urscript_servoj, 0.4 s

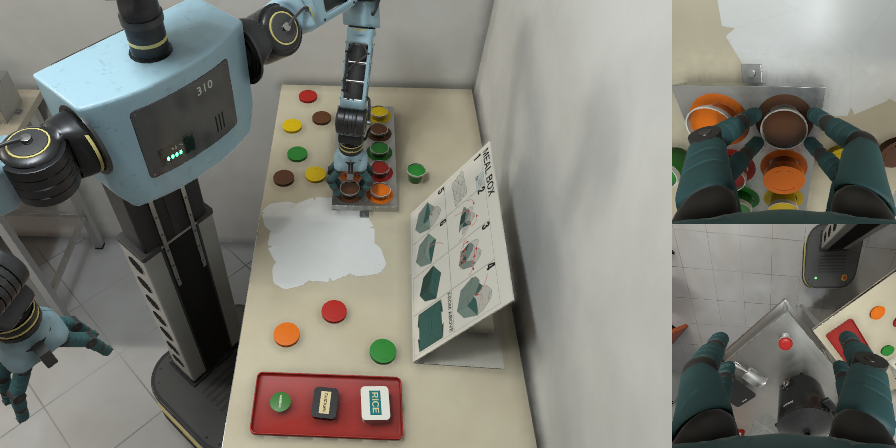R joints 85 114 -72 139 101 -97 -64, 269 -392 373, 0 0 -100, 0 100 0, 112, tips 19 -66 131, 19 66 131, -19 66 131, -19 -66 131. L joints 37 98 -112 124 31 -32 99, 140 401 44, 0 0 -100, -77 -64 0, 46, tips 19 32 131, 19 -31 131, -19 -31 131, -19 31 131. Torso joints 896. Base. Camera 805 -406 1134, -43 48 -76, 75 66 0
servoj([1.4833, 1.9886, -1.2624, 2.4198, 1.7655, -1.6951, -1.1222]) # right
rq_move(0) # right
set_thumb([0.019, -0.066, 0.131]) # right
set_index([0.019, 0.066, 0.131]) # right
set_middle([-0.019, 0.066, 0.131]) # right
set_ring([-0.019, -0.066, 0.131]) # right
servoj([0.6514, 1.7067, -1.9462, 2.1630, 0.5487, -0.5502, 1.7275]) # left
rq_move(149) # left
set_thumb([0.019, 0.032, 0.131]) # left
set_index([0.019, -0.031, 0.131]) # left
set_middle([-0.019, -0.031, 0.131]) # left
set_ring([-0.019, 0.031, 0.131]) # left
set_torso([0.896])
set_base([0.000, 0.000, 0.0000])

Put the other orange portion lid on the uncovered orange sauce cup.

servoj([1.4827, 1.9862, -1.2625, 2.4180, 1.7650, -1.6952, -1.1216]) # right
servoj([0.6804, 1.7052, -1.8820, 2.3285, 0.5687, -0.7253, 1.7628]) # left
rq_move(108) # left
set_thumb([0.019, 0.040, 0.131]) # left
set_index([0.019, -0.041, 0.131]) # left
set_middle([-0.019, -0.040, 0.131]) # left
set_ring([-0.019, 0.040, 0.131]) # left
set_base([0.000, 0.000, -0.0001])
